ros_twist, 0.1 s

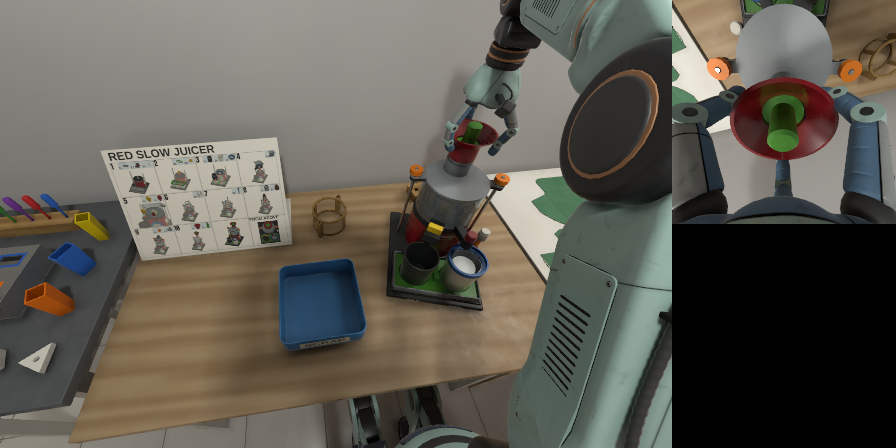R 511 -153 318, 1 0 -100, 73 69 1, 79, tips 0 -54 146, 41 21 147, -39 20 146. Base. Head -8 51. Camera 56 200 644, 62 -9 -78, -14 -99 0

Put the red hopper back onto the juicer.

twist: {linear: {x: -0.003, y: 0.001, z: -0.034}, angular: {x: 0.00, y: 0.00, z: 0.00}}
gripper: {position: 0.064}
thumb: {thumb_x: 0.000, thumb_y: 0.000, thumb_z: 0.000}
index: {index_x: 0.000, index_y: 0.000, index_z: 0.000}
middle: {middle_x: 0.000, middle_y: 0.000, middle_z: 0.000}
cmd_vel: {linear: {x: 0.000, y: 0.000}, angular: {z: 0.00}}
head: {pan: 0.00, tilt: 0.00}
